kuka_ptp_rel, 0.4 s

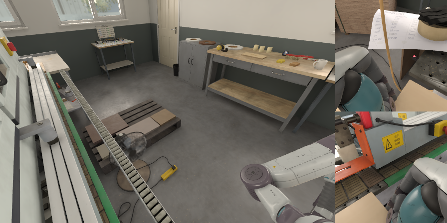R joints 78 39 -39 115 15 -95 113, 837 -216 949, 57 33 -75, 49 -87 -1, 0, tips 30 55 100, 25 66 155, 9 54 93. L joints 101 45 -59 92 48 -79 93, 923 241 950, 21 -43 -88, -74 -66 15, 0, tips 30 -55 100, 25 -63 155, 9 -55 93. Torso joints 354. Base. Camera 849 -602 1518, -61 -51 -61, -64 77 -2

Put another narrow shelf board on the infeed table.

R: PTP_REL {A1 3.85, A2 -3.33, A3 -0.60, A4 -14.31, A5 0.26, A6 8.88, A7 -4.17}
L: PTP_REL {A1 2.98, A2 -9.41, A3 -1.20, A4 -17.77, A5 -0.95, A6 5.44, A7 -6.68}
SET_torso({t1 1.4})
